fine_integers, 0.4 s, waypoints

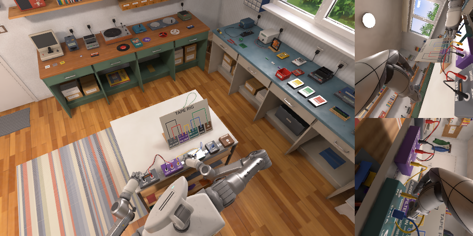R 474 -324 74, 74 -45 -50, 52 85 0, 11, tips 17 32 122, 18 70 123, 7 47 80, -11 44 71. L 483 83 182, 73 -32 -60, -18 76 -63, 14, tips 16 -29 122, 17 -73 124, 7 -47 80, -11 -44 71. Base. Camera -66 70 1408, 53 -29 -79, -50 -87 -2
47361,-32385,7391,5757,20278,-3322,1061,1653,3163,12250,1807,7006,12345,707,4682,7953,-1083,4365,7109,48275,8283,18183,-5540,22444,-7049,1439,1616,-2922,12225,1746,-7274,12394,705,-4689,7977,-1077,-4367,7118,0,0,0

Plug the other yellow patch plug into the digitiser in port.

47320,-32295,7424,5759,20266,-3320,253,1758,3796,12252,1807,6506,12345,705,4690,7973,-1083,4383,7101,48287,8304,18171,-5536,22441,-7047,1442,1607,-2885,12209,1745,-7247,12370,703,-4703,7911,-1075,-4368,7091,-1,-2,1
